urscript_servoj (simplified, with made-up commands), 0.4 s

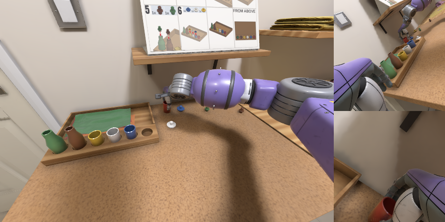R joints 124 43 -93 92 -140 59 -110, 703 -178 48, 25 -2 -97, 96 -7 25, 39, tips 15 19 124, 24 73 126, 6 73 125, -10 40 66. L joints 125 109 -89 111 138 -52 -61, 414 389 98, 24 -24 -94, -66 67 -34, 51, tips 15 -14 124, 21 -80 125, 4 -80 125, -13 -81 122. Torso joints 258. Base. Head -17 36. Camera 213 -26 375, 77 -24 -59, -29 -96 0
right: servoj([2.1727, 0.7441, -1.6319, 1.6130, -2.4351, 1.0333, -1.9233])
right: rq_move(150)
right: set_thumb([0.015, 0.019, 0.124])
right: set_index([0.024, 0.073, 0.126])
right: set_middle([0.006, 0.073, 0.125])
right: set_ring([-0.010, 0.040, 0.066])
left: servoj([2.1757, 1.9083, -1.5507, 1.9400, 2.4009, -0.9029, -1.0658])
left: rq_move(119)
left: set_thumb([0.015, -0.014, 0.124])
left: set_index([0.021, -0.080, 0.125])
left: set_middle([0.004, -0.080, 0.125])
left: set_ring([-0.013, -0.081, 0.122])
set_torso([0.258])
set_base([0.000, 0.000, 0.0000])
set_head([-0.2977, 0.6283])

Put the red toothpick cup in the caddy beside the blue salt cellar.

right: rq_move(197)
right: set_thumb([0.016, 0.036, 0.121])
right: set_index([0.023, 0.064, 0.124])
right: set_middle([0.006, 0.066, 0.123])
right: set_ring([-0.010, 0.040, 0.063])
left: set_index([0.021, -0.079, 0.125])
left: set_ring([-0.013, -0.080, 0.122])
